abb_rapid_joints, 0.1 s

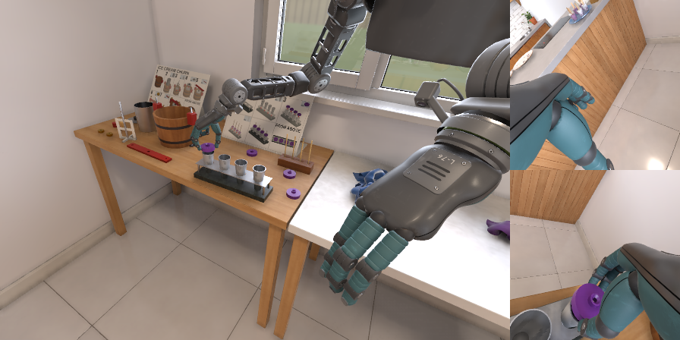R joints -14 28 3 103 17 -53 19, 460 -403 138, 1 0 -100, 98 -20 1, 47, tips 15 14 124, 24 76 126, 6 76 125, -10 41 61. L joints 2 38 -5 126 27 -84 25, 480 297 337, 0 0 -100, -100 0 0, 96, tips 15 12 123, 21 -106 124, 4 -106 125, -13 -107 122. Torso joints 546. Base. Camera 694 393 562, -41 -73 -54, -89 46 6
T_ROB_R: MoveAbsJ [-13.8,28.2,3.3,102.9,17.1,-53.2,18.6], vmax, fine, tool0;
T_ROB_R: g_MoveTo 47.3;
T_ROB_R: Set_thumb [15.0,13.8,124.2];
T_ROB_R: Set_index [23.8,76.3,125.5];
T_ROB_R: Set_middle [6.3,76.0,125.2];
T_ROB_R: Set_ring [-10.0,41.4,60.6];
T_ROB_L: MoveAbsJ [2.0,37.5,-4.9,126.3,26.8,-83.7,24.7], vmax, fine, tool0;
T_ROB_L: g_MoveTo 96.0;
T_ROB_L: Set_thumb [15.0,12.0,123.1];
T_ROB_L: Set_index [21.1,-105.7,124.2];
T_ROB_L: Set_middle [4.0,-106.2,125.3];
T_ROB_L: Set_ring [-12.6,-106.9,121.5];
Set_torso [546.0];
Set_base [0.0,0.0,0.0];

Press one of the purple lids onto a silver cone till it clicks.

T_ROB_R: MoveAbsJ [-13.3,27.4,2.5,100.3,16.4,-50.9,18.2], vmax, fine, tool0;
T_ROB_R: g_MoveTo 32.6;
T_ROB_R: Set_thumb [15.3,21.2,123.1];
T_ROB_R: Set_index [23.4,71.8,125.1];
T_ROB_R: Set_middle [6.3,73.2,124.4];
T_ROB_R: Set_ring [-10.0,41.4,59.8];
Set_base [-0.1,0.1,0.0];
